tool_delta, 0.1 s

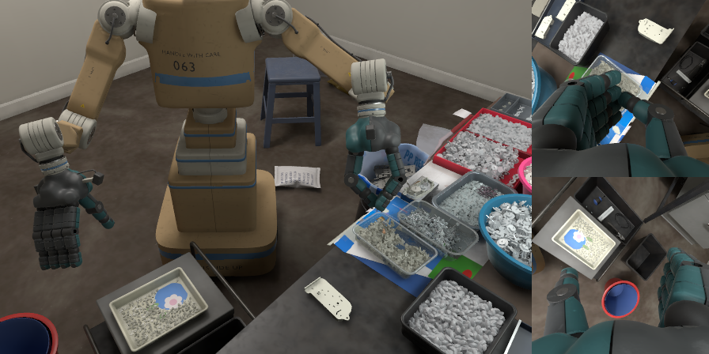R -448 767 703, 23 91 -34, -24 -29 -93, 156, tips 0 -96 181, 43 93 184, 14 93 184, -14 93 184, -43 93 184. L 246 622 692, 8 82 -57, -96 21 18, 0, tips 0 9 178, 43 -9 182, 14 -9 182, -14 -9 182, -43 -9 182. Camera 1457, 0 63 78, 100 0 0

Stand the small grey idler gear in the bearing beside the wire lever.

R500500500t500500500i500500500m500500500r500500500l500500500 L479487490499491501501t500498499i500500500m500500500r500500500l500500500
